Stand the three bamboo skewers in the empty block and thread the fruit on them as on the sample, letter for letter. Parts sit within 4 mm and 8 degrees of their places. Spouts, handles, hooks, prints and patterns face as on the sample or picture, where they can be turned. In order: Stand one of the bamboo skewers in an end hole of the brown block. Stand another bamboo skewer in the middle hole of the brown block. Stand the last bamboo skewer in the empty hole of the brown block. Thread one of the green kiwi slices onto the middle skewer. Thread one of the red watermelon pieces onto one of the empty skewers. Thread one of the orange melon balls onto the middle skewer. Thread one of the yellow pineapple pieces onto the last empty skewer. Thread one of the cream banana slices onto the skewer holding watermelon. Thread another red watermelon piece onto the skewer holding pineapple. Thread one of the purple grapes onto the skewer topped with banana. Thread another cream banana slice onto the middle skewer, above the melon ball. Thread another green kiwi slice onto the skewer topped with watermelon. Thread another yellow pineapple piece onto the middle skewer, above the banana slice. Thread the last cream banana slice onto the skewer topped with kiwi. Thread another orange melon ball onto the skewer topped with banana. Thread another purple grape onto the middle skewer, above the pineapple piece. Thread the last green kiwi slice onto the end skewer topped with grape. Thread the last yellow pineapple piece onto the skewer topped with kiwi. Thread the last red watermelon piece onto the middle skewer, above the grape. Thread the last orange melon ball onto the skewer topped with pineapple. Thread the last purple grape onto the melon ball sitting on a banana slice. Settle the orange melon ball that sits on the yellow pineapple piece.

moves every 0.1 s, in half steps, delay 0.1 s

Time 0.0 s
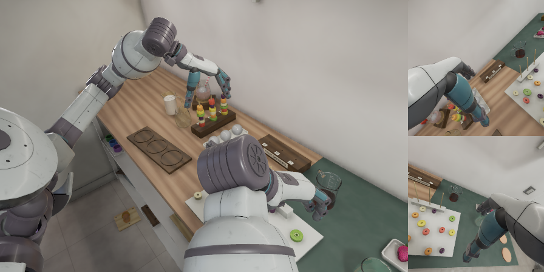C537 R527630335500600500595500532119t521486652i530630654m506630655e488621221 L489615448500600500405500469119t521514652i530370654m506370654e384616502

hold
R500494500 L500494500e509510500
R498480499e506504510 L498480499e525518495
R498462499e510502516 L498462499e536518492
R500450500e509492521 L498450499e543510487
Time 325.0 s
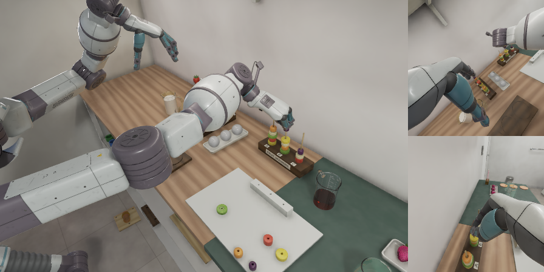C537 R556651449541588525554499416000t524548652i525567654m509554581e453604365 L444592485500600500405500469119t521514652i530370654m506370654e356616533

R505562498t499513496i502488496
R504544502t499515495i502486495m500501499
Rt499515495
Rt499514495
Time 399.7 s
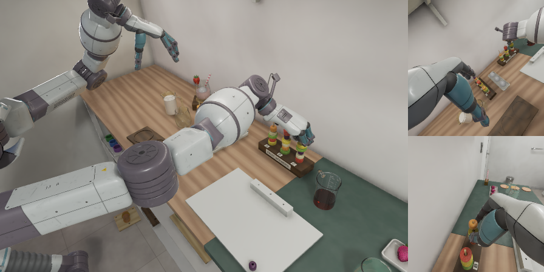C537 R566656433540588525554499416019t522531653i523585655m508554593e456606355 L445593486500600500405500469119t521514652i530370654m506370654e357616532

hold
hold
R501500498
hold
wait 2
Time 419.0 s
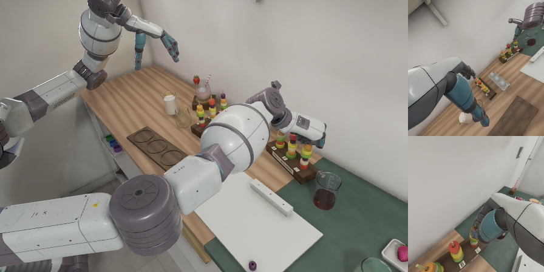C537 R570653425523589540587499451000t522542653i524570654m509554593e460605326 L445593486500600500405500469119t522514652i530370654m506370654e357616532

Rm500500496
Rt500505499i501495499
R500510500m500500496
Rt500505499m500500497
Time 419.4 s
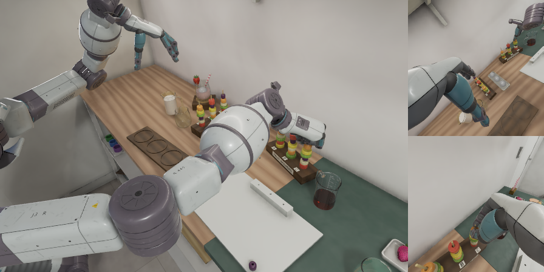C537 R570653425524589540587499451000t522542653i525569655m509554589e460606326 L444592486500600500405500469119t522514652i530370654m506370654e357616532

Rm500500497
Rm500500497
R501512503t500504499i500497499m500500497
R500516504t500503499i500498499
R500518504t500502500i500499500
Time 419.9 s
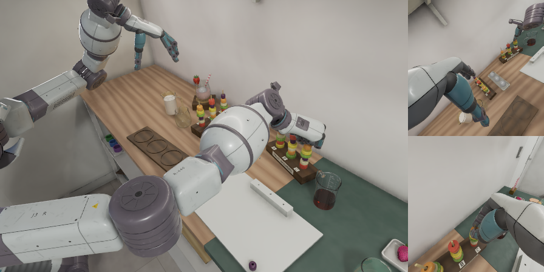C537 R570654425524589540587499451000t522542653i525569655m509554585e460606326 L444592486500600500405500469119t522514652i530370654m506370654e357616532

R498520504t500501500m500500501
Rt499502500m500500502
hold
Rt499501500i499500500m500500502
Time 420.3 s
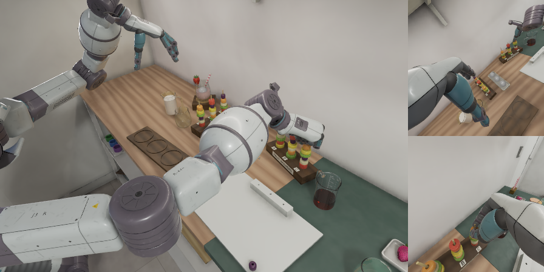C537 R569654425524588540587499451000t523541653i525569655m509554585e460606326 L444592486500600500405500469119t521514652i530370654m506370654e357616533

Rm500500502
Ri500501500m500500503
R500518500i500501500
Rm500500502
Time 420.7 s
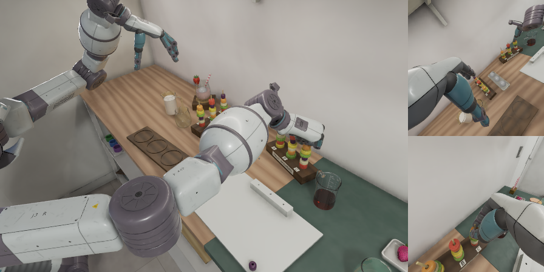C537 R569654425524588540587499451000t522541654i525569655m509554588e460606326 L444592486500600500405500469119t521514652i530370654m506370654e357616532

R501522498t499501499m500500502
R501524498
R500524500
Rt499502500
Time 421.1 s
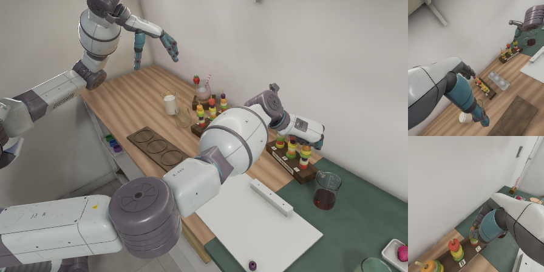C537 R569654425524588540587499451001t522541653i525569655m509554590e460607325 L444592486500600500405500469119t521514652i530370654m506370654e357616532

Rt500506499i500497499m500500498
Rt500507499m500500496
hold
R502524501i500496499m500500496
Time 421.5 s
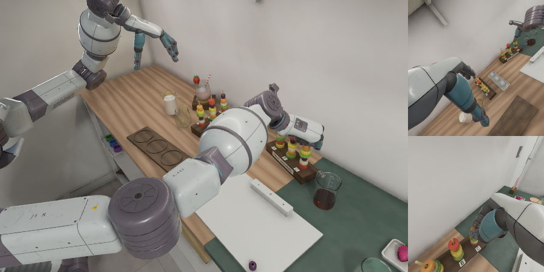C537 R569655425524588540587499451000t523541653i525569654m509554589e460607325 L444592486500600500405500469119t521514652i530370654m506370654e357616533

R501526503m500500496
R499528502t499504499i500497500
R499530502t499503499i500498500
R502530501t499502499i500499500m500500501
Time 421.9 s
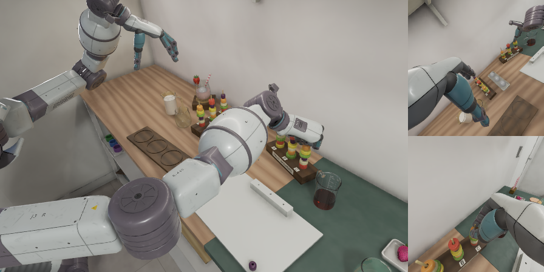C537 R569655425524588541587499451000t523541653i525569655m509554584e460607325 L444592485500600500405500469119t521514652i530370654m506370654e357616532

Ri500500499m500500503
Rt499502500i500501500m500500504
hold
Rt499505499i500497500m500500502
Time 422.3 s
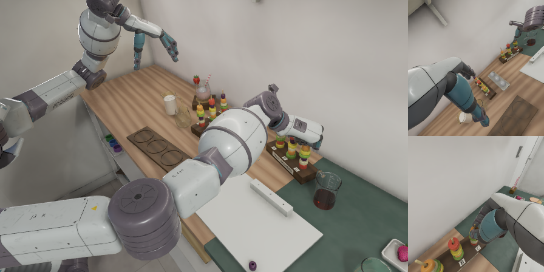C537 R569655425524588540587499451001t523540653i525569654m509554586e460607325 L444592485500600500405500469119t522514652i530370654m506370654e357616532

Rt499507498i500496499m500500499
R504528502498500504500t499506498i500497499m500500497
Rt499504499i500498499
R502520501t500502500i500499500m500500501
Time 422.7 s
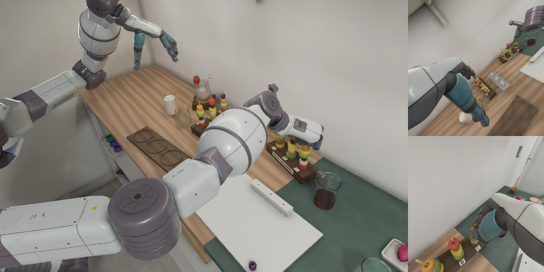C537 R569655425524588541587499451000t523541653i525568654m509554586e460607325 L444592485500600500405500469119t522514652i530370654m506370654e356616532

R502510501t500500501i500500501
R502502501t500499500i500501500
R502496501m500500501
R499480502t500499500i500503500
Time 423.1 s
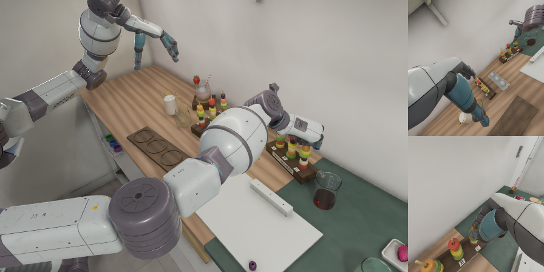C537 R569654425523589540587499451001t523540654i525568655m509554587e460606325 L444592486500600500405500469119t522514652i530370654m506370654e357616532

R498464499t500497500i500504500
R483452480500502500500t500494500i499509501m500500502
R465458455500506500500t499493499i498511500m500500504
R450480431500510500500t499495499i498509500m500500504
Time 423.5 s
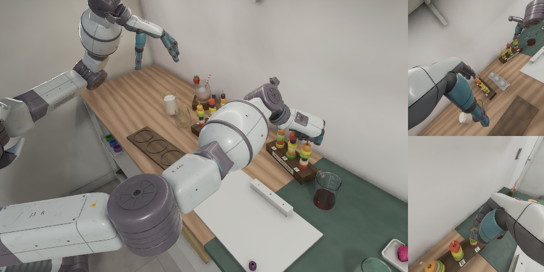C537 R568648424523589540587500450006t523537654i525573655m509554588e460603324 L445593486500600500405500469119t521514652i530370654m506370654e357616532

R441510419499512502500t499499500m500500503
R436532412501512503500i499502500
R435536414501512503500m500500501
R435536414499512502500
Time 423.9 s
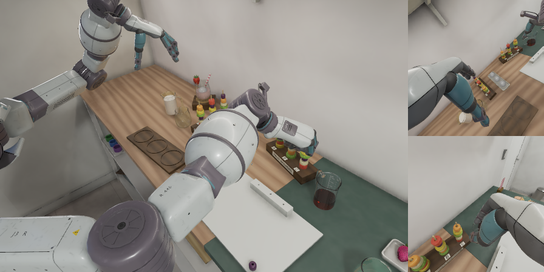C537 R555649406527588538582499443015t522533654i523582655m509554592e458602299 L445593486500600500405500469119t521514652i530370654m506370654e357616532

R435534414499512502500
R433536413499512502500
R436536412499512502500e472510415
R435536414499512502500e468504418
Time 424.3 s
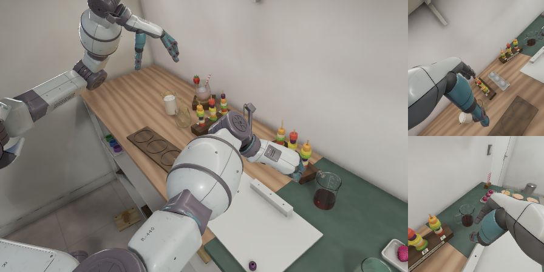C537 R543654391530588536577499437014t522533654i523582655m509554592e454605285 L445593486500600500405500469119t521514652i530370654m506370654e356616533

R435534414501512503500
R435532414501512503500
R434536411498512504500
R435534414498512504500
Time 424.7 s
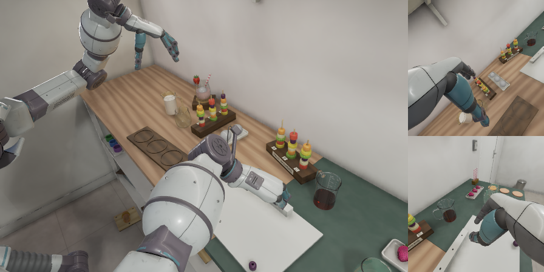C537 R530661374533588534572500430014t522533654i523582655m509554592e447606268 L445593486500600500405500469119t521514652i530370654m506370654e356616533

R435536414499512502500
R435536414499512502500
R435534414499512502500e450508431
R435534414499512502500
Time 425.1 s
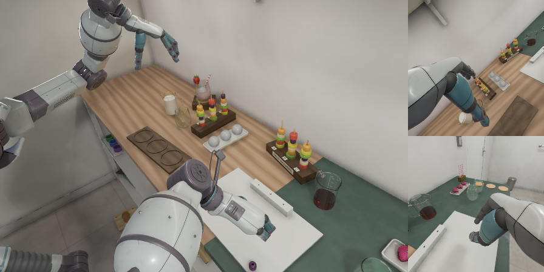C537 R517667356536588531566500425014t522533654i523582655m509554592e438610253 L445593486500600500405500469119t521514652i530370654m506370654e356616533

R437532417499512502500
R449526433499510502500
R464520452499506502500
R482512475499504502500
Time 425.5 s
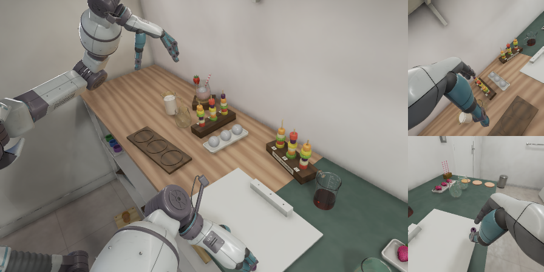C537 R505673340538588528560500420014t522533654i523582655m509554592e427612241 L445592486500600500405500469119t522514652i530370654m506370654e357617532

hold
hold
hold
R512506504
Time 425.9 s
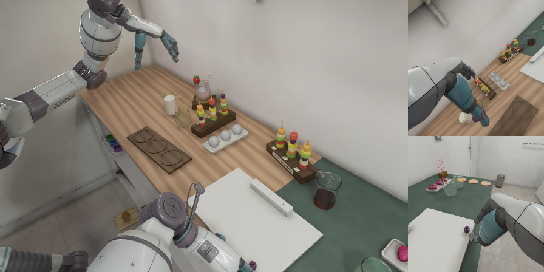C537 R502675337538589527558500419014t522533654i523582655m509554592e425613238 L445593486500600500405500469119t521514652i530370654m506370654e357617532

R525514509
R534524513
R536528514
R526530511e516504517
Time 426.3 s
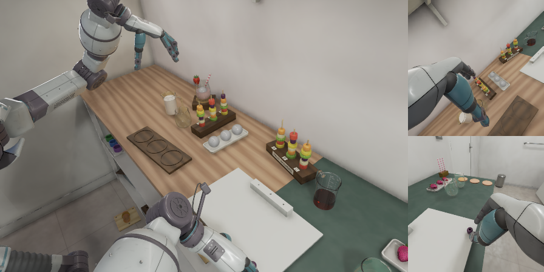C537 R507678338537589527558500419014t522533654i523582655m509554592e429614242 L445593486500600500405500469119t521514652i530370654m506370654e357616532

R513530505e510504512
R504528500e504504505
R500526500
R500516500
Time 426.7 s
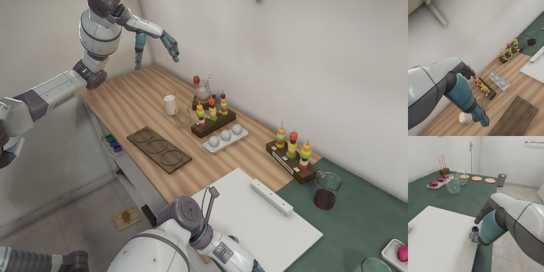C537 R510683339537589527558500419014t522533654i523582655m509554592e430615244 L445593486500600500405500469119t521514652i530370654m506370654e356616533

hold
hold
hold
Rt499505499i500498500
Rt500506499i501496500
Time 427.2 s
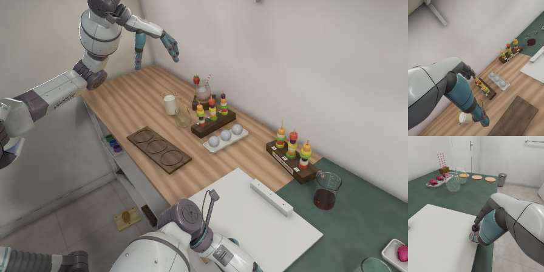C537 R510685339538589527558500419014t522533654i523582655m509554592e430615244 L445593486500600500405500469119t521514652i530370654m506370654e357616532

Rt500506500
Ri500496500
Rt500503500i500496500
Rt500503499i500496499
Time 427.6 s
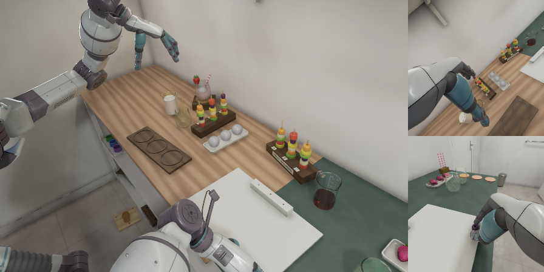C537 R510685339538589527558500419007t522539653i524579655m509554592e430615244 L445593486500600500405500469119t521514652i530370654m506370654e357616532

Rt501513496i502487496m500500497
Rt502522492i504479492m500499496
Rt502524491i504478491
Rt503524491i504477491m500500496
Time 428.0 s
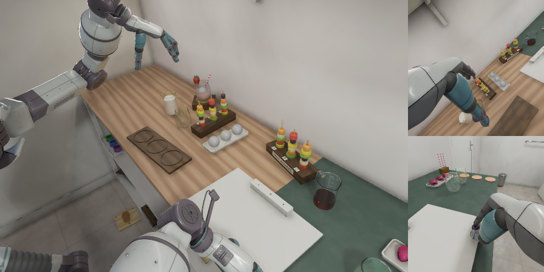C537 R510685339538589527558500419004t522540653i524576654m509554590e430615244 L445593486500600500405500469119t521514652i530370654m506370654e357616532

Rm500500496
Rm500500496
R501488503t503523492m500500496
R503468508
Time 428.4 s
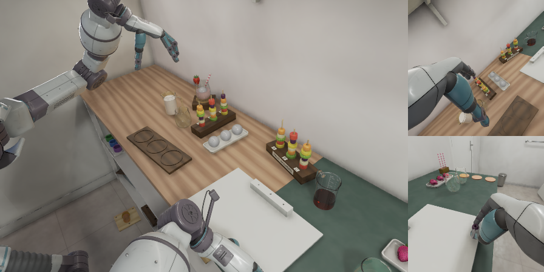C537 R510685339538589527558500419003t521541652i524576654m509554585e430615244 L445593486500600500405500469119t522514652i530370654m506370654e357616532

R511450531m500500496
R524446562
R535450588
R539460602500502500500i504477492m500501498e564482590
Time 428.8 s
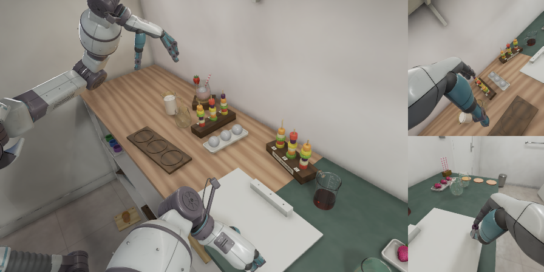C537 R512677345538589527558500419003t522541652i524576654m509554581e434613248 L444592485500600500405500469119t522514652i530370654m506370654e357616532

R540466605e564482601
R539466606
R540468605
R540464605500502500500
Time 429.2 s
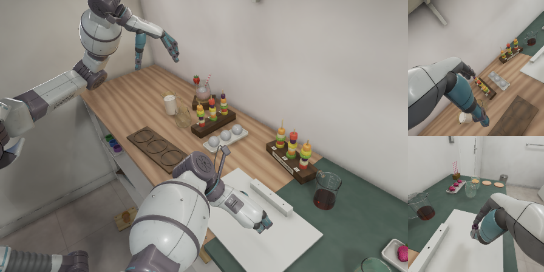C537 R521669369538589527558500418004t522541652i525576654m509555579e449609272 L445593486500600500405500469119t521514652i530370654m506370654e357616532

R540468605
R539468606
R539466606
R540466605501502498500
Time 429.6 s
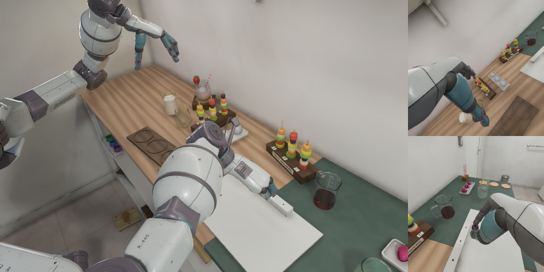C537 R529663388537589526557500418004t522541652i525576654m509555579e455608289 L445593486500600500405500469119t522514652i530370654m506370654e357616532

R540466605
R540466605
R540466605499502497500
R540466605
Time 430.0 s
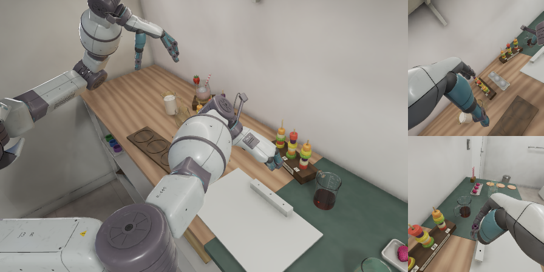C537 R537656410537589526556501417004t522541652i525576654m509555579e460605312 L445593486500600500405500469119t522514652i530370654m506370654e357616532

R537468605
R540466605
R540466605
R539466602501502498500
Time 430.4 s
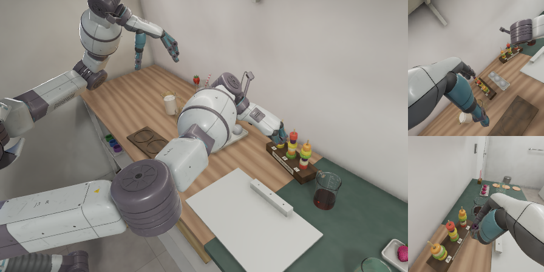C537 R545649431538589525555500417004t522541652i525576654m509555579e459602338 L445593486500600500405500469119t522514652i530370654m506370654e357616532

R533472587
R525478565
R516486538
Rt504524492m500501499
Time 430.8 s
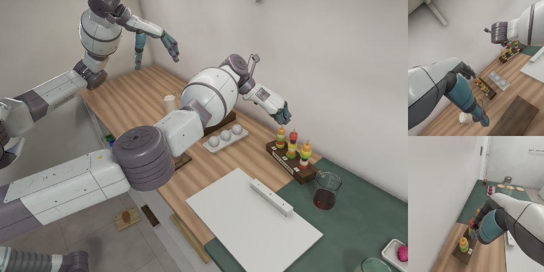C537 R551644450537589524554500416004t522541652i525576654m509555579e453600363 L445593486500600500405500469119t522514652i530370654m506370654e357616532

hold
hold
R500502500501500498500
hold
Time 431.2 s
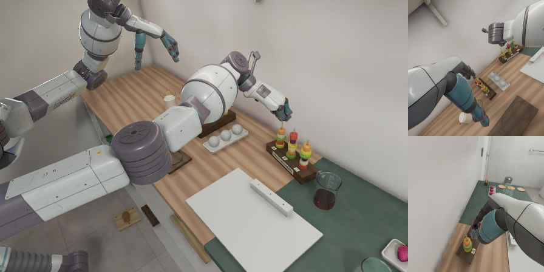C537 R553643451538589525554500416004t523541653i525576654m509556578e452600366 L445593485500600500405500469119t522514652i530370654m506370654e357616532

hold
R509502518
R514506534
R511510540
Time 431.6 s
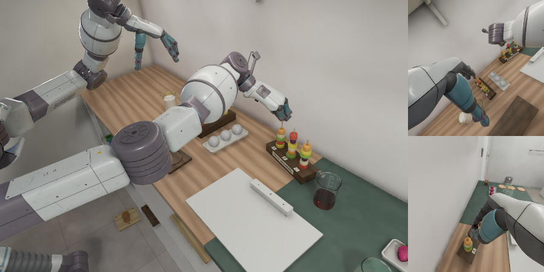C537 R553643452539589525554500416004t523542653i525576654m509556578e451601367 L445593486500600500405500469119t521514652i530370654m506370654e357616532

R507510529
R504510514
R501510503
R501512498
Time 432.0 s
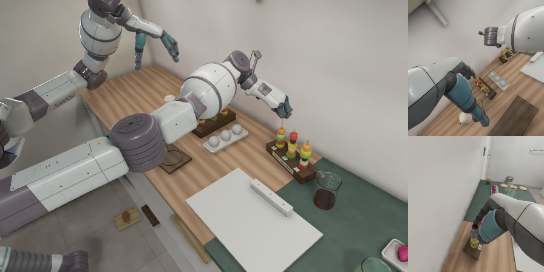C537 R555645459539589525554500416004t523542653i525576654m509556578e447602378 L445593486500600500405500469119t521514652i530370654m506370654e357616532

R500514500501500498500
R500516500
R500514500
R500512500
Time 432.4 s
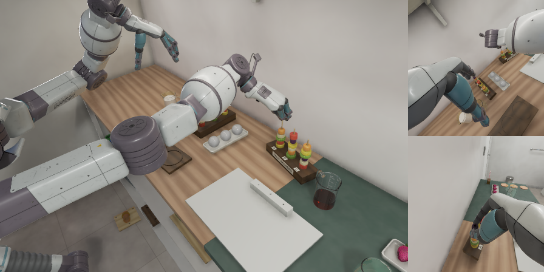C537 R555647458540588525554499416004t524542653i525576654m509556578e447603377 L445593486500600500405500469119t522514652i530370654m506370654e357616532

hold
hold
hold
R501510503
